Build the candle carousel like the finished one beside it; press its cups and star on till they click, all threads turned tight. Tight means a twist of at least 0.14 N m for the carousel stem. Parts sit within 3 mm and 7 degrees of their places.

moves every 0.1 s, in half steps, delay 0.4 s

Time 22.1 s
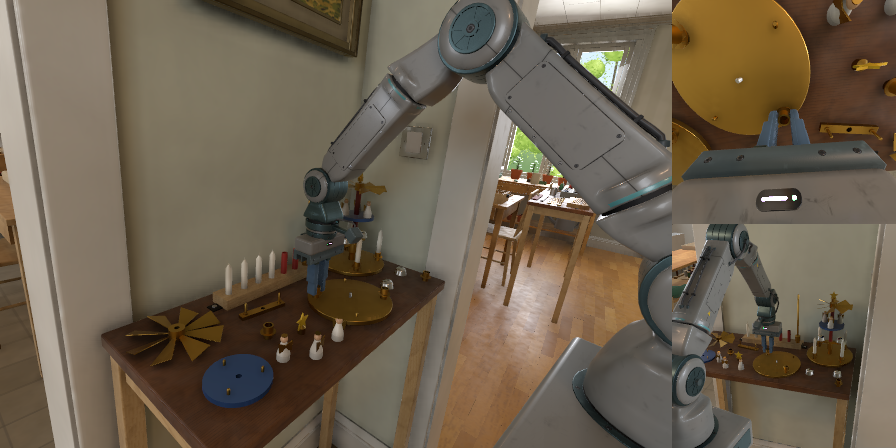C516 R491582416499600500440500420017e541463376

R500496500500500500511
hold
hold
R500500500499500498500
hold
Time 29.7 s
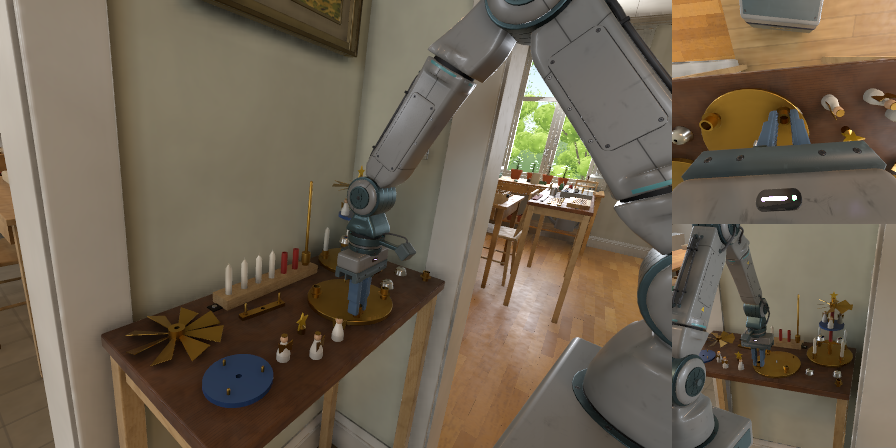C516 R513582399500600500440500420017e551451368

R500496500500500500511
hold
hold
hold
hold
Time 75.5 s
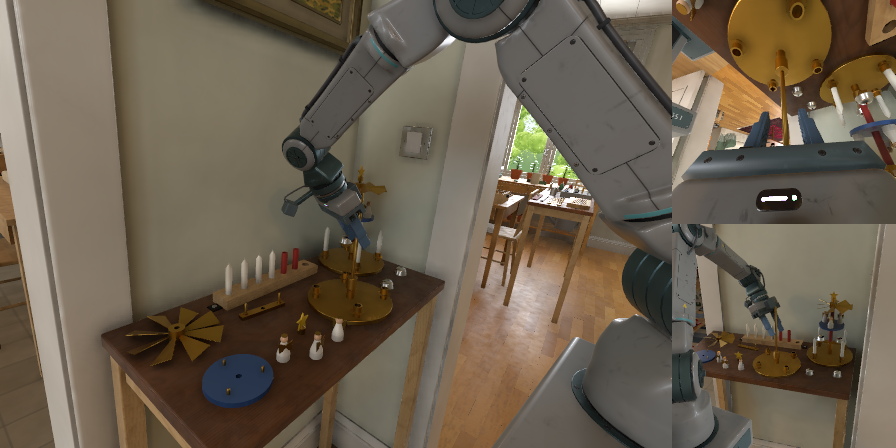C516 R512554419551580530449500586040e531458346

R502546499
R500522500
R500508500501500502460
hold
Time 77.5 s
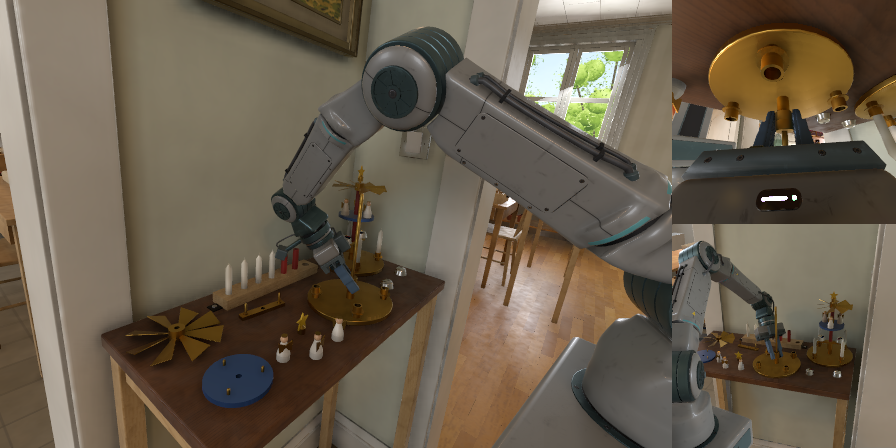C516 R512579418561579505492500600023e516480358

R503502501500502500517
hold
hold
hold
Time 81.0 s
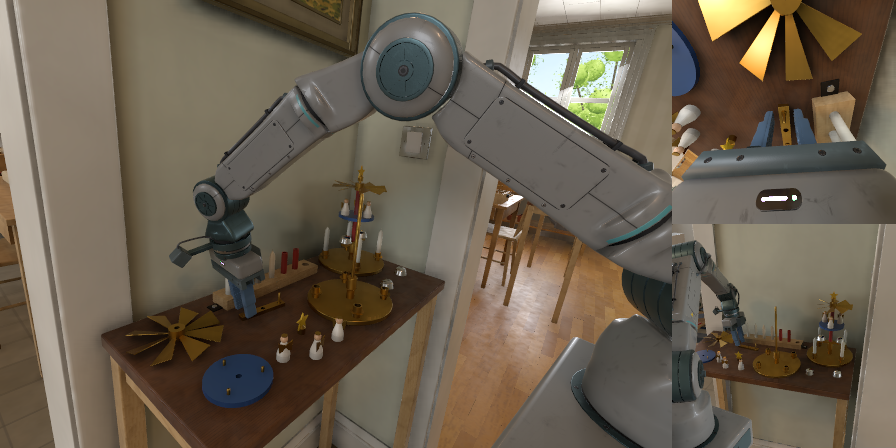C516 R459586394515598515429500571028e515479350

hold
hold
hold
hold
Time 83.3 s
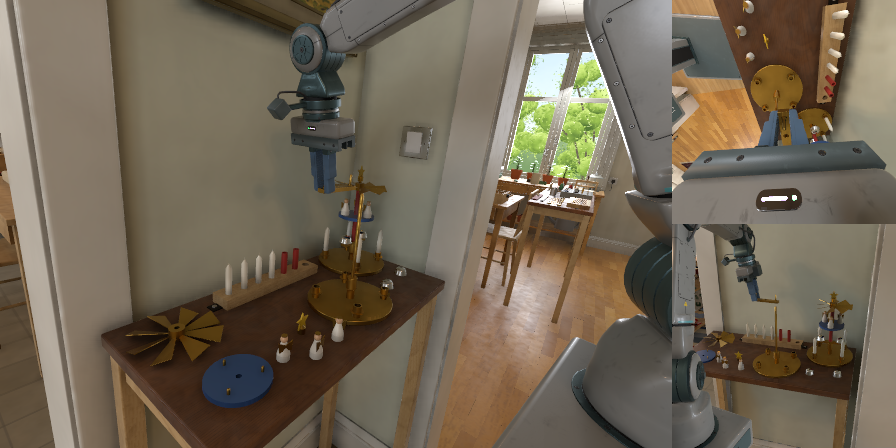C516 R494523407512598516422499563015e554442345

hold
R499500498
hold
hold
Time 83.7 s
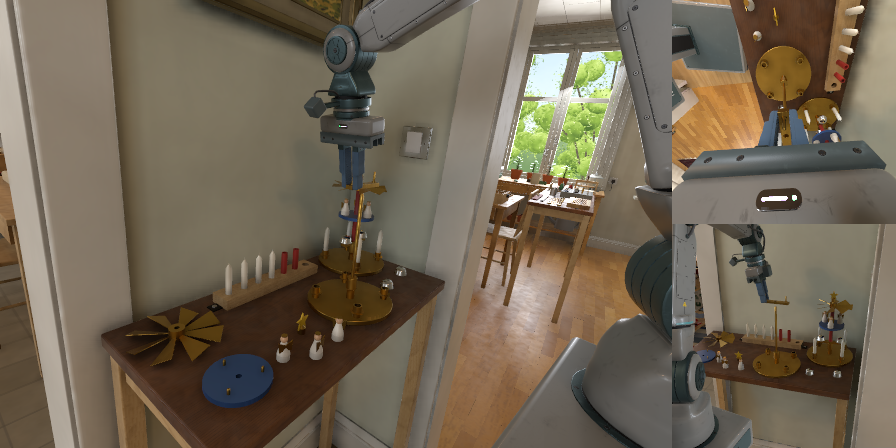C516 R505523411512598516421500561015e560439345

hold
R498508501
R498518501
R498526501
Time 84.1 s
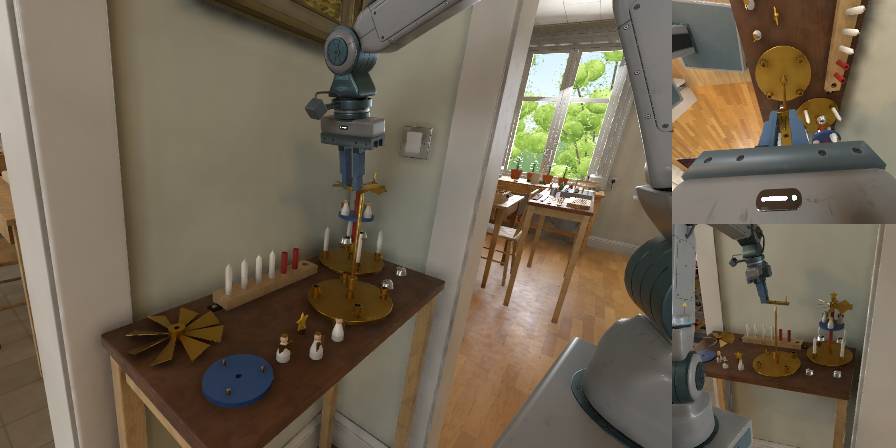C516 R505523410512598517420499560015e561439345

R500530500
R500552500
R500578500
R500598500
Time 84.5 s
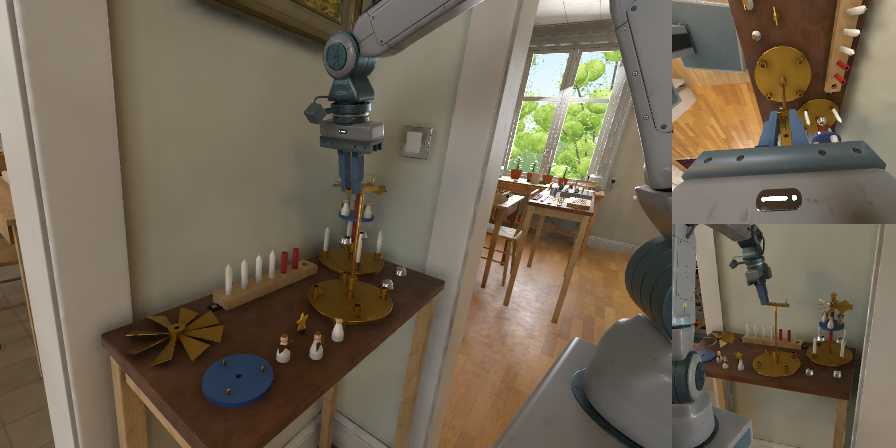C516 R504525411512598517420499560015e560440345

R500602500
R500602500500500500500
R500602500
R500598500
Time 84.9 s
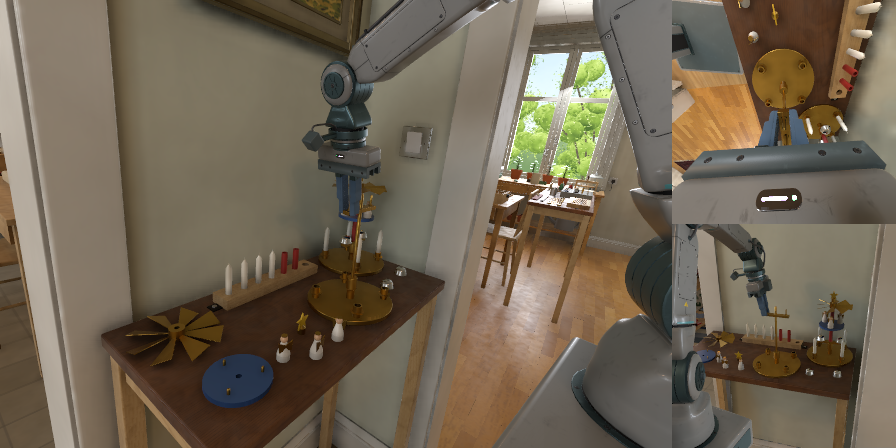C516 R504538411512598517420499560015e556441347

R501592502
R501568502
R500544500
R500520500
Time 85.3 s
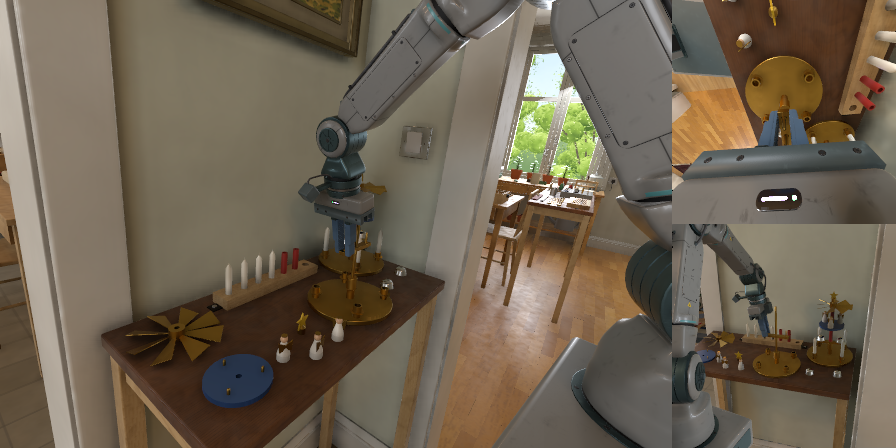C516 R504559411512598517420500561015e547447351

hold
hold
R500500500500500500513
hold
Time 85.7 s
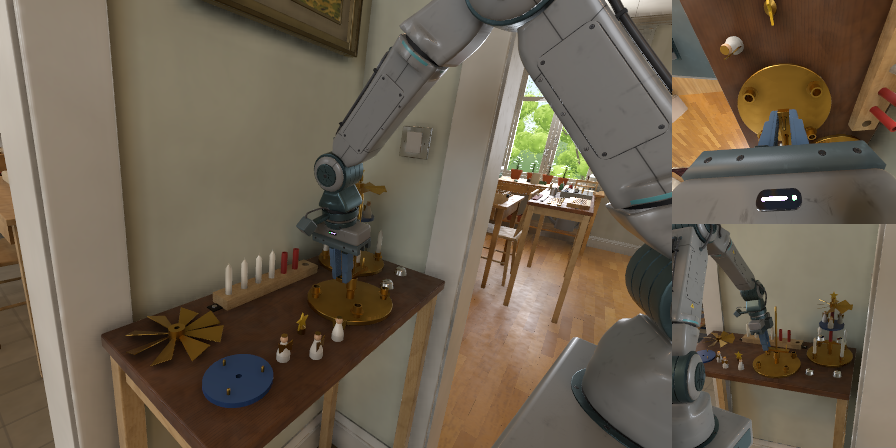C516 R504572411512598517420499561015e540453355

hold
hold
hold
hold
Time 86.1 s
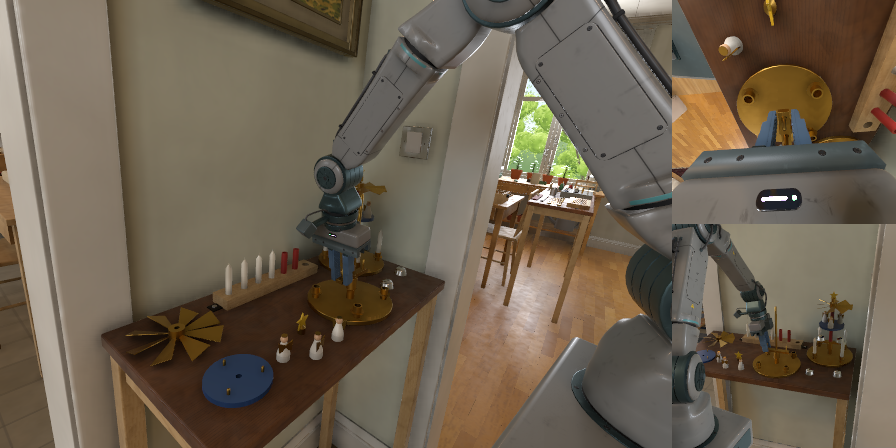C516 R504572411512598517420499561020e540453355

R500470500
R500436500
R500398500500496500500
R503378501502492499500
R511368498503488498500
R527380489502488496514
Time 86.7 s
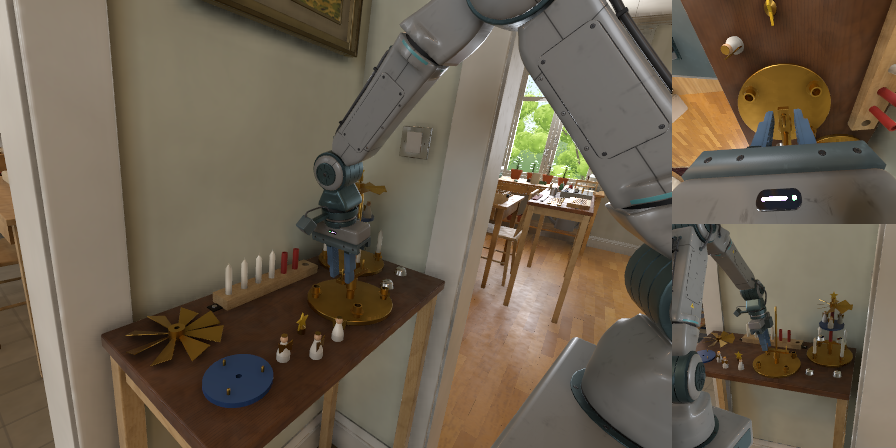C516 R504569411512598517420499561028e541452354

R560434474502486496500
R592494461503486498500
R609542457503488498500
R605564469503488498500
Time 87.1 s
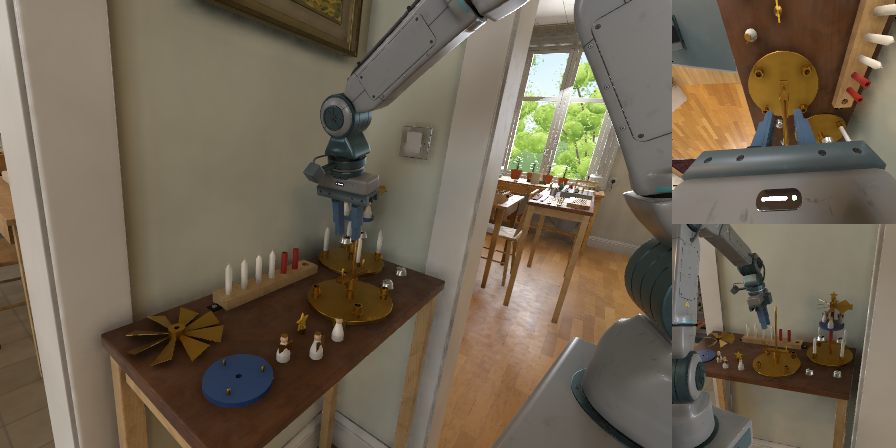C516 R506544410512597519417499555033e552444348

R583576516503488498500
R560574563503488498500
R531566602503488498500
R511558619503488498500
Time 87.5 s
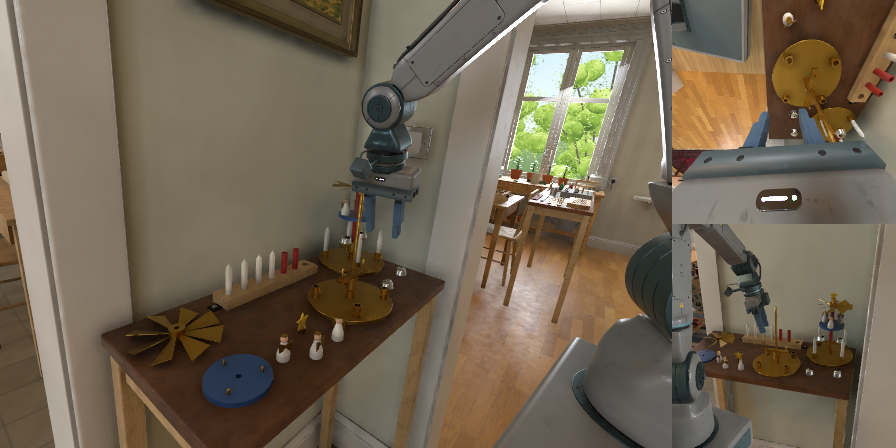C516 R521542404511597522413499548042e568436341

R502556624503488498500
R502560620503490498500e458552599
R500574599503490501500e464556592
R499582576503490501500e465558580
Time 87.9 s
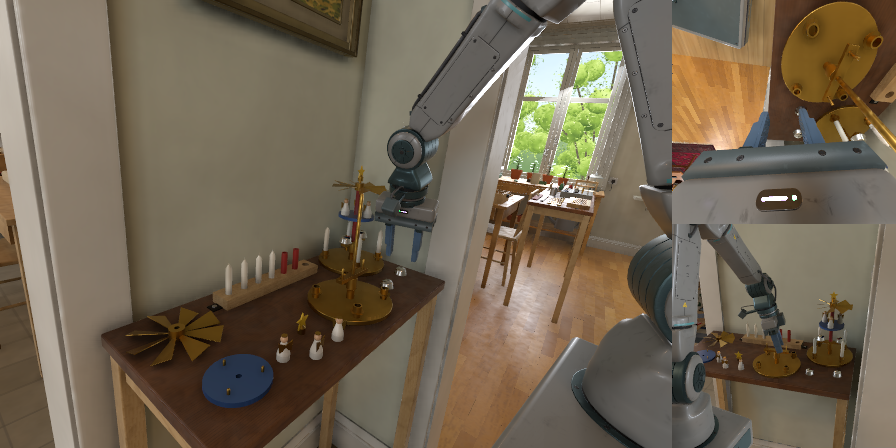C516 R534558417510596526408499540042e564438348

R497572541503492501500
R498552518503494501500
R498526504
hold
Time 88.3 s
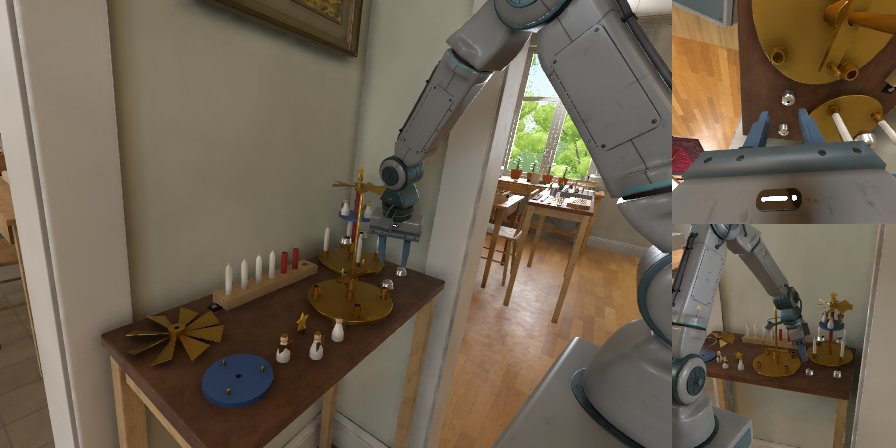C516 R535572439509596528406500533042e555449367

hold
hold
hold
R500512500
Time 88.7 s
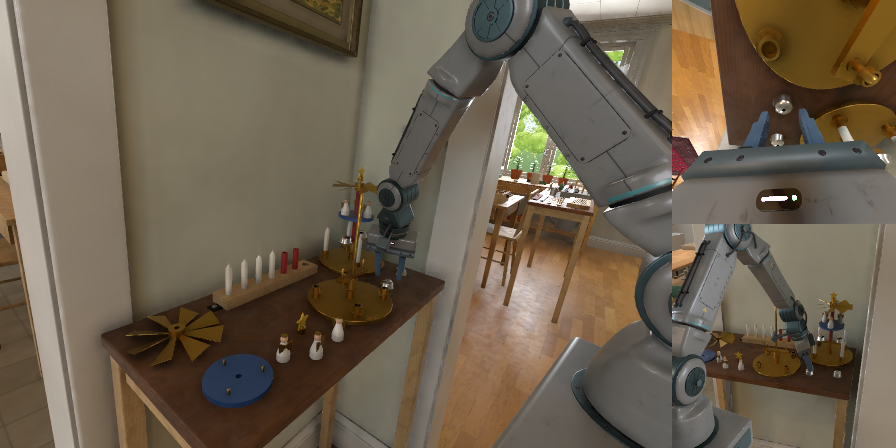C516 R535581443508595529404499529042e550456375

R502524499
R502528499
R500520500
R500510500
R500504500
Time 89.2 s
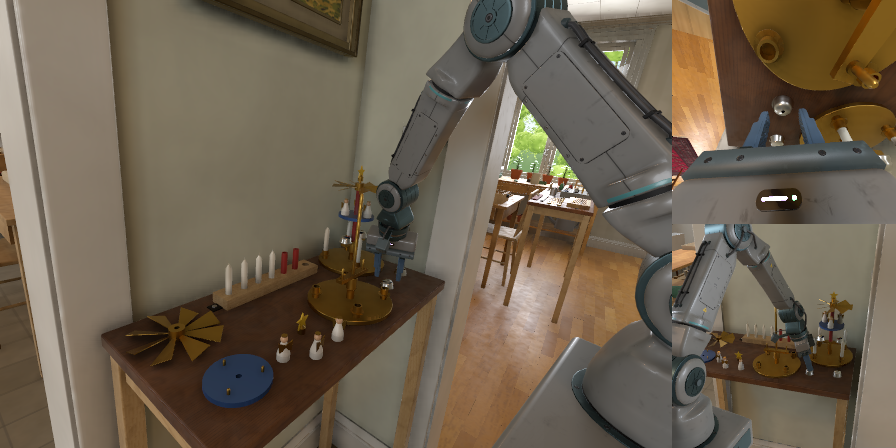C516 R534582443508595530404499529042e549457375

hold
R500500500500500500460
R500500500500500500460
R500500500500500500463
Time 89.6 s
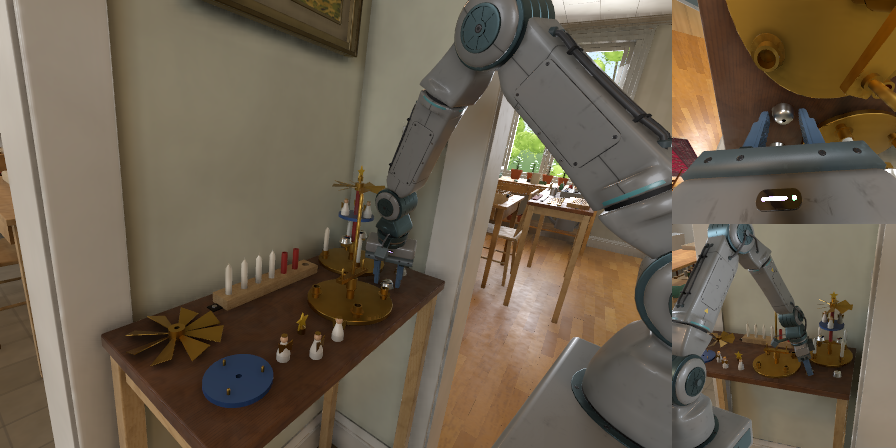C516 R535586443508595529404499530042e547459377

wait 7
R500474493500498500500
R497450478500496500500
R492436445500494500500
R487440414500494500500
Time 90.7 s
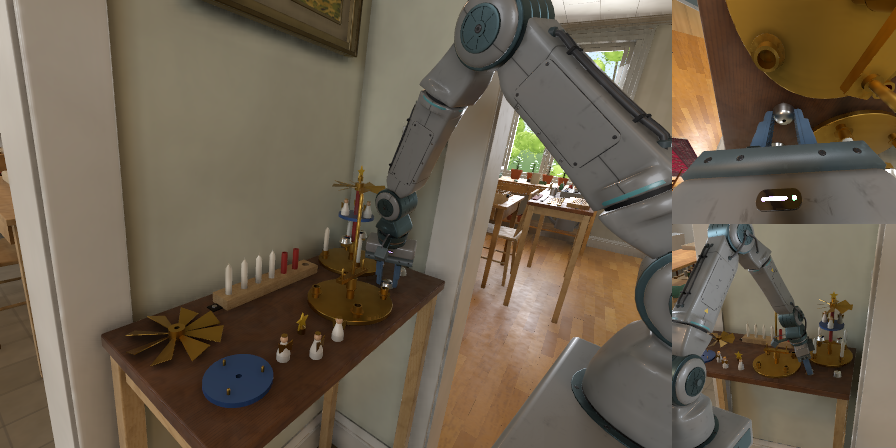C516 R535586443508595529404499530029e547459377

R484448392499492498500
R482456384499492498500
R471458389500492500500
R453452403500492500500
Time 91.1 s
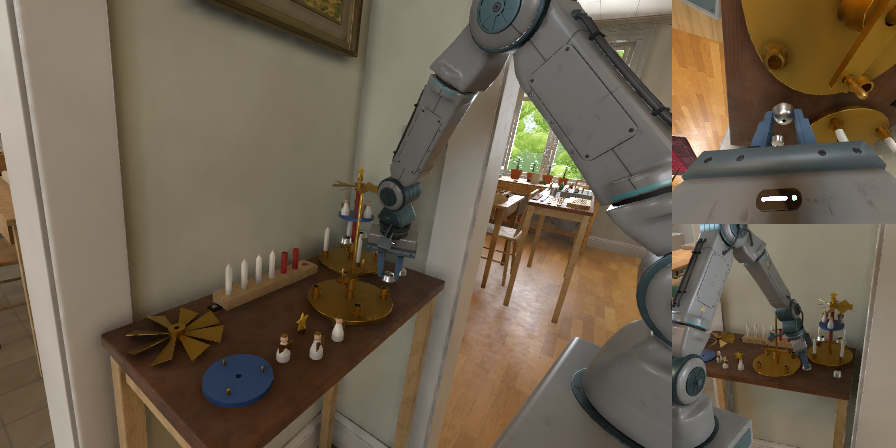C516 R534580440508595530404499528029e550453370

R429446439499492498500
R409444480499492498500
R400460510500492500500
R407478520500492500500
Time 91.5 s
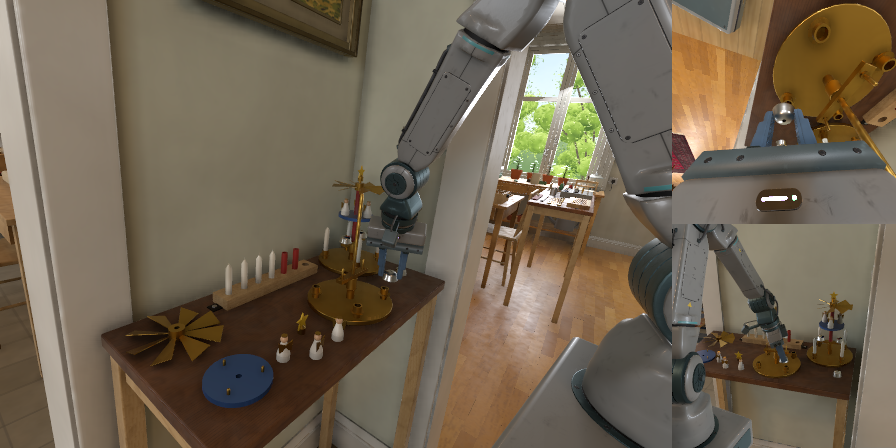C516 R530569416506595530402499522029e555443352

R438504518500492500500
R468520510
R491520504
hold
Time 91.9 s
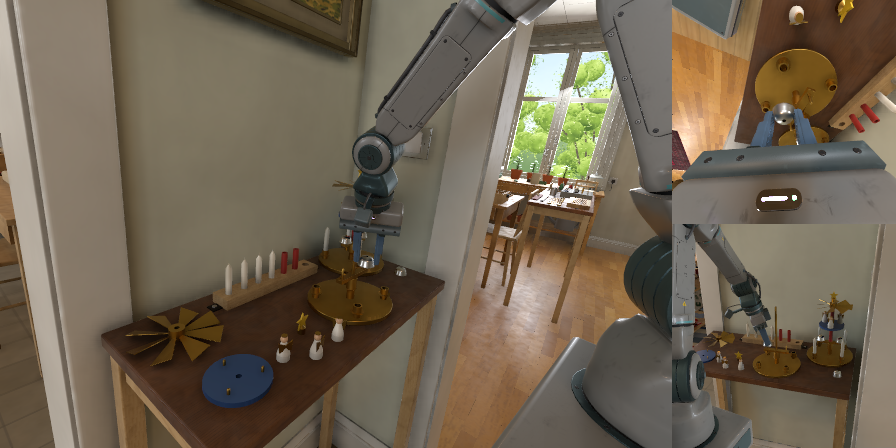C516 R513558408505595530401500516029e555442345

hold
hold
hold
hold
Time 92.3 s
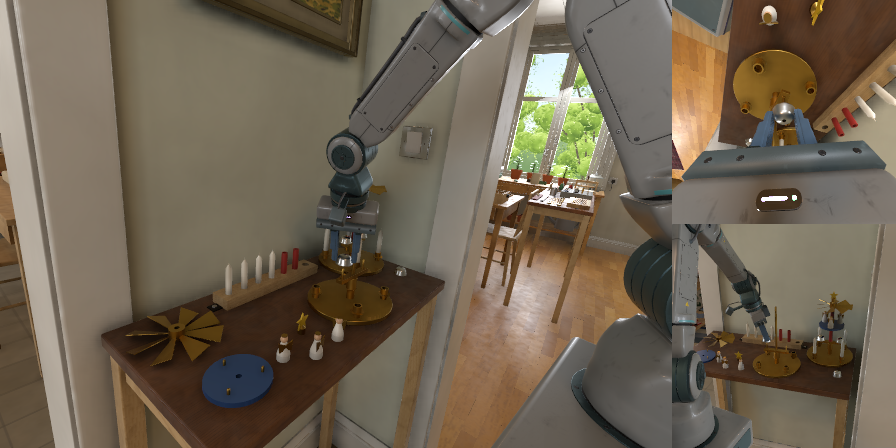C516 R504560411504595530401500513029e549445347

hold
R503508501
R503518501
R501524502
R500524500
R500526500
R502526499
